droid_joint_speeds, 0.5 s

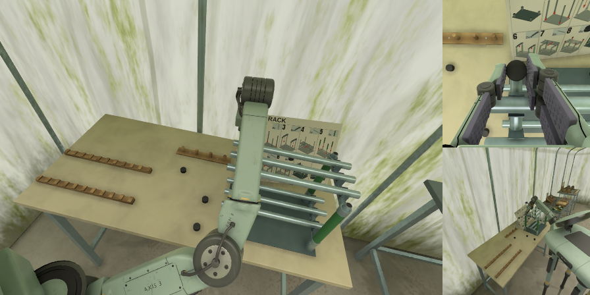R joints 40 111 -58 67 -84 99 4, 847 1 318, 41 23 -88, 50 -87 1, 25. Torso joints 569. Base. Camera 348 -272 781, 57 43 -70, 67 -74 9

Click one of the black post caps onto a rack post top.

[-0.01, 0.03, 0.02, -0.03, 0.02, 0.03, 0.00, 0.69, 0.000, 0.000, 0.000, 0.000]
